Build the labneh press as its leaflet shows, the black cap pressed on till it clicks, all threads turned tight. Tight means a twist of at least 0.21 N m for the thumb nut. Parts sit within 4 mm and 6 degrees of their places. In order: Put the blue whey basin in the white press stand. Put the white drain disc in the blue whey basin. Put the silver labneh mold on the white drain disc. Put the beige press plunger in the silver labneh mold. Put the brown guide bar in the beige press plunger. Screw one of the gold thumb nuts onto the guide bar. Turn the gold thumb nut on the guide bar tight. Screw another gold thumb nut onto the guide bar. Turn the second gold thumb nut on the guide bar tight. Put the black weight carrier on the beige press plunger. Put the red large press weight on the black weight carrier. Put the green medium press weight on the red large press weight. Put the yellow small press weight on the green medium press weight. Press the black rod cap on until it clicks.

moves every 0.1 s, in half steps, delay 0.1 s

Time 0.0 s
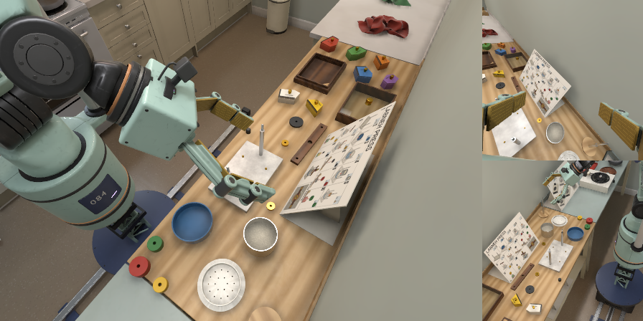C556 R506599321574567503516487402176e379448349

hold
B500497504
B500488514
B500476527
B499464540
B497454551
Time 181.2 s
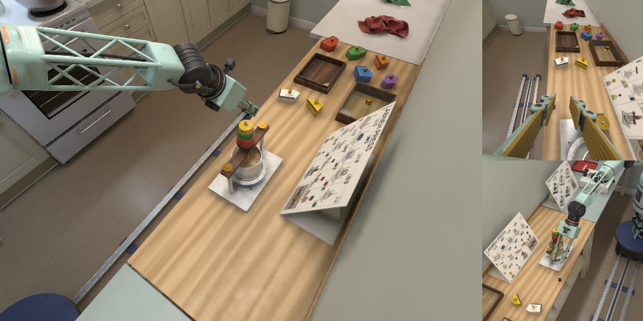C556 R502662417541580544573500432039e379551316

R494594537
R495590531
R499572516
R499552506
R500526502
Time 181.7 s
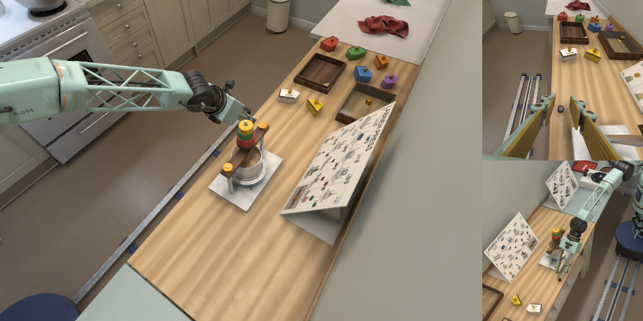C556 R501684425542579545573500432039e381566322

R498510500502500498500
R500500498
hold
hold
hold
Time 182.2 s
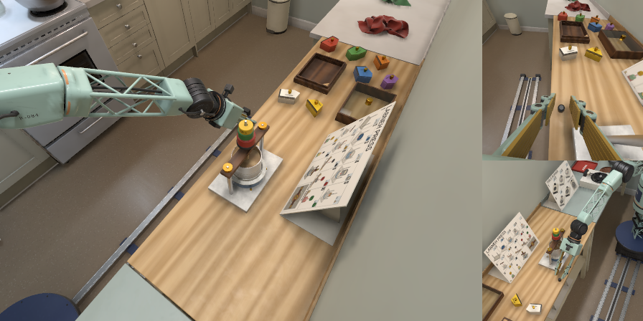C556 R501686425543578546573500432039e381566322

R500516500
R500532500
R500542500
R500538500
R500534500
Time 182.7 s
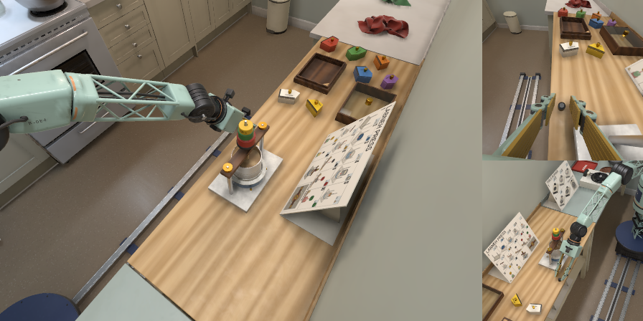C556 R501693425543578546573500432039e382572322

R500528500
hold
R500502500
hold
R500502500500502500473
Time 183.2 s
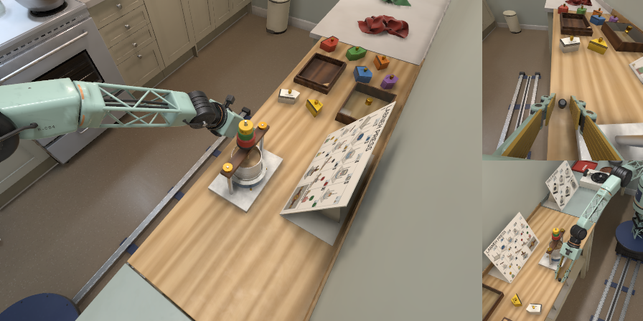C556 R501697425543578546573500432039e383574323

hold
hold
hold
hold
hold
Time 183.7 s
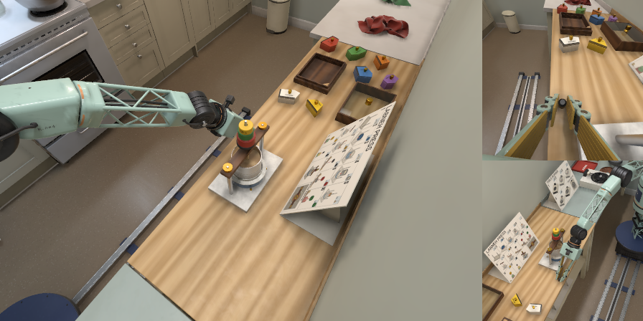C556 R501697425543578546573500431021e383574323

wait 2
R500476498
R499450494
R499424482
R499414472
R498404464
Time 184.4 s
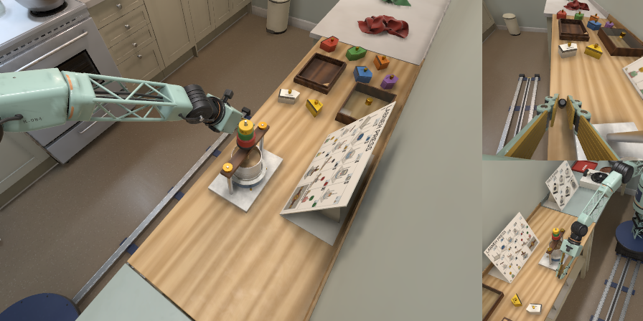C556 R501686422544577546572500431021e381561320

R498402460
R500404460
R497404458
R497404456
R499406454
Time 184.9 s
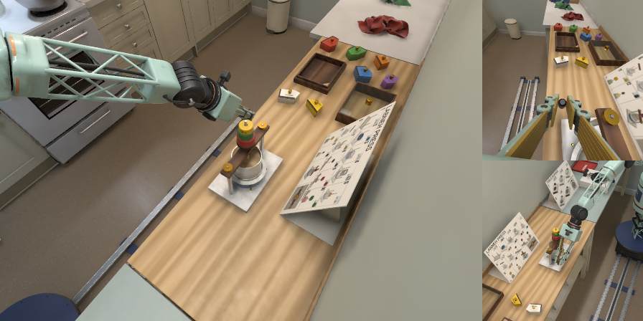C556 R500659411544577546573500431021e377538310

R500408449
R499408445
R499412441
R498418438
R497422432
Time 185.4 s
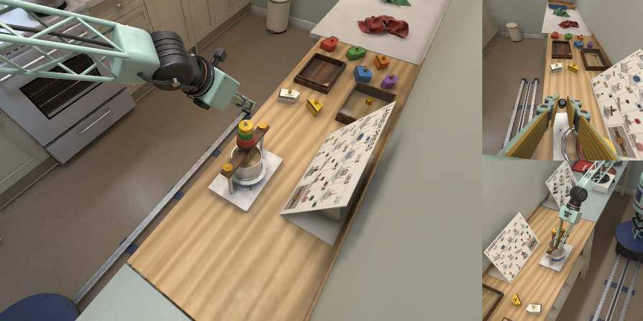C556 R500634396544577546572500431021e371518298

R496428426
R499442417
R499458417
R499482433
R499504456
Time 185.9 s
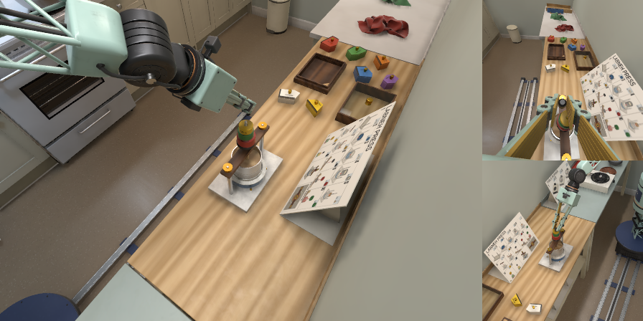C556 R499618375544577546573500431021e367504284

R500510478
hold
hold
hold
hold
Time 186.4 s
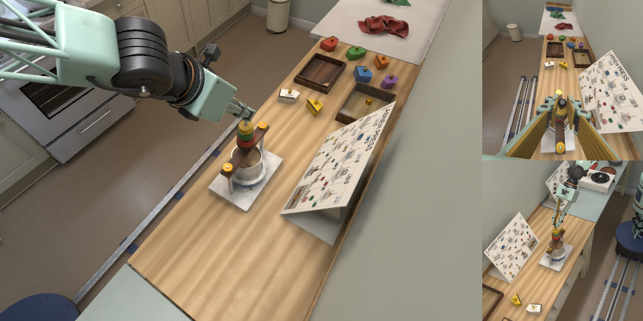C556 R499619371543578546573500431021e367503283

hold
R500512500
R500524500
R500528500
R500522500
